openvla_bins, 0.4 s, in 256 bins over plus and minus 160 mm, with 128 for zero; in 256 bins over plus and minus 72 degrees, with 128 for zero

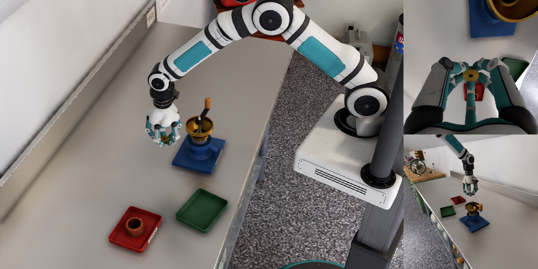R -124 15 1755, -1 75 66, 24 64 -73, 25, tips 0 -20 145, 20 -7 146, 12 17 145, -12 17 145, -20 -7 145. Base. Camera 1335, 0 -75 -66

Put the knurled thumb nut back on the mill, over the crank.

180 76 142 128 99 103 18 128 128 128 128 128 128 128 128 128 128 128 128 128 128 128 128 128 128
